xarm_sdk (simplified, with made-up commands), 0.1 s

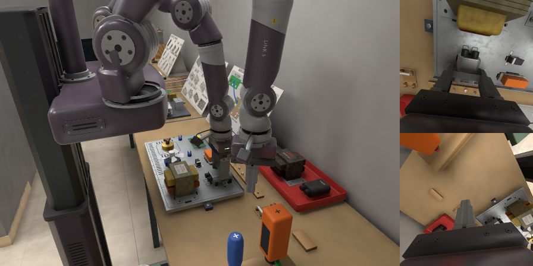R 293 -289 152, 0 1 -100, -86 51 1, 0. L 314 -52 40, -1 0 -100, 0 100 0, 56. Base. Camera 15 -768 568, 28 85 -45, 95 -32 -3
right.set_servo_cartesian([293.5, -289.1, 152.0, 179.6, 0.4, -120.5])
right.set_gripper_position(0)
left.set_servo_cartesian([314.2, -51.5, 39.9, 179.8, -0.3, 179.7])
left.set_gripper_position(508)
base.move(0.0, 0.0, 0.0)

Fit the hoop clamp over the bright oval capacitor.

right.set_servo_cartesian([293.3, -289.1, 152.0, 179.6, 0.4, -120.5])
left.set_servo_cartesian([314.9, -51.4, 30.1, 180.0, -0.1, 179.8])
left.set_gripper_position(424)
base.move(-0.1, 0.1, 0.0)
